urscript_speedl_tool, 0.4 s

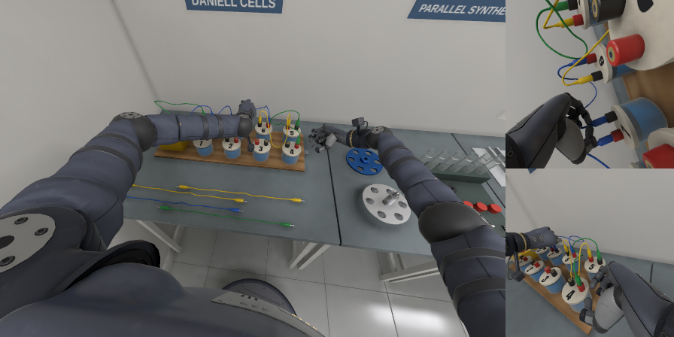R 221 529 508, -74 66 -10, -14 -1 99, 9, tips 18 30 106, 18 64 107, 7 44 74, -10 41 66, -21 39 59. L -61 514 684, -57 44 70, -77 1 -63, 0, tips 17 -37 106, 19 -53 108, 7 -44 67, -10 -40 59, -21 -40 54. Base. Camera 645, 0 80 60, 100 0 0

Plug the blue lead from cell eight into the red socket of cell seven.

speedl(in_tool([0.000, 0.000, 0.000, 0.00, 0.00, 0.00]), a=5) # right
rq_move(231) # right
set_thumb([0.000, 0.000, 0.000]) # right
set_index([0.000, 0.000, 0.000]) # right
set_middle([0.000, 0.000, 0.000]) # right
set_ring([0.000, 0.000, 0.000]) # right
set_little([0.000, 0.000, 0.000]) # right
speedl(in_tool([0.023, 0.007, 0.011, 0.00, 0.01, -0.01]), a=5) # left
rq_move(255) # left
set_thumb([0.000, 0.000, 0.000]) # left
set_index([0.000, 0.000, 0.000]) # left
set_middle([0.000, 0.000, -0.008]) # left
set_ring([-0.002, -0.003, -0.005]) # left
set_little([-0.001, -0.004, -0.008]) # left
set_base([0.000, 0.000, 0.000])
